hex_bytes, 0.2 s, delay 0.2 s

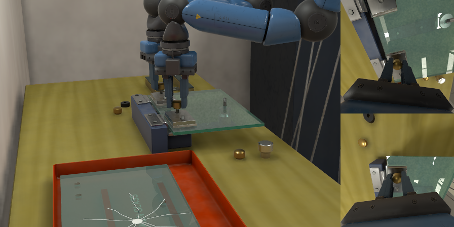R -37 355 1426, 0 100 0, 91 0 41, 25. L 6 355 1240, 0 100 0, 98 0 -19, 25. Base. Camera 454, -1 30 96, 100 3 0

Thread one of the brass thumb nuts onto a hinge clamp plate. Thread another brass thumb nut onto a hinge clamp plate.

80380982E800800800DCD80180382C800800800DDD800800800
